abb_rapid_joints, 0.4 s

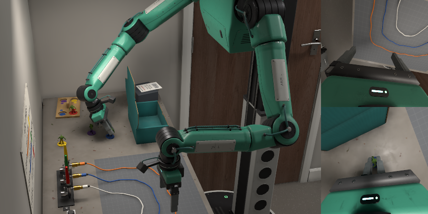R joints 51 17 -88 49 88 -77 -134, 547 -139 857, -43 13 -89, 30 96 0, 13. L joints 3 39 2 95 39 -97 2, 477 504 992, 0 0 -100, 0 -100 0, 110. Torso joints 923. Base. Camera 824 1594 1966, -24 -84 -49, -96 28 1
T_ROB_R: MoveAbsJ [51.3,16.7,-88.0,48.6,88.3,-76.5,-133.5], vmax, fine, tool0;
T_ROB_R: g_MoveTo 13.5;
T_ROB_L: MoveAbsJ [2.6,38.7,1.7,94.6,38.9,-97.1,1.6], vmax, fine, tool0;
T_ROB_L: g_MoveTo 110.0;
Set_torso [922.6];
Set_base [0.0,0.0,0.0];

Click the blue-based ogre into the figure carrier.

T_ROB_R: MoveAbsJ [52.1,19.3,-86.9,52.8,88.7,-77.3,-129.3], vmax, fine, tool0;
T_ROB_R: g_MoveTo 0.0;
T_ROB_L: MoveAbsJ [2.5,38.7,1.7,94.7,38.9,-97.2,1.6], vmax, fine, tool0;
